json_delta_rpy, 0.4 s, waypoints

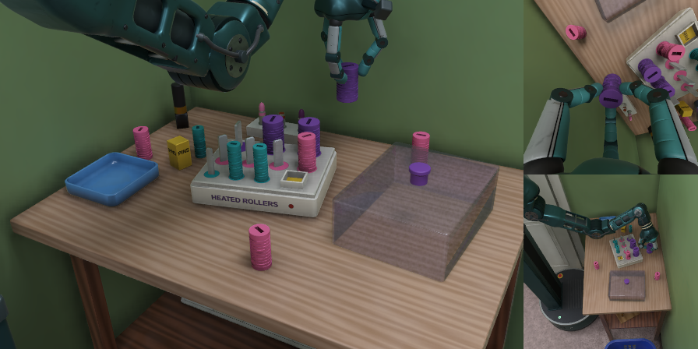R 643 -110 971, 8 -1 -100, -42 91 -4, 30, tips 0 -22 152, 20 12 152, -21 12 152. Camera -260 -420 1309, 77 41 -49, 44 -89 -5

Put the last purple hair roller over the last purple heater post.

{"arm": {"position": {"x": -30.3, "y": 53.5, "z": 2.2}, "rotation": {"roll": 0.4, "pitch": 0.7, "yaw": 17.4}, "grip": 0.10, "thumb": {"thumb_x": 0.0, "thumb_y": 8.0, "thumb_z": -3.1}, "index": {"index_x": -10.0, "index_y": -6.0, "index_z": -5.0}, "middle": {"middle_x": 9.0, "middle_y": -5.0, "middle_z": -4.0}}}
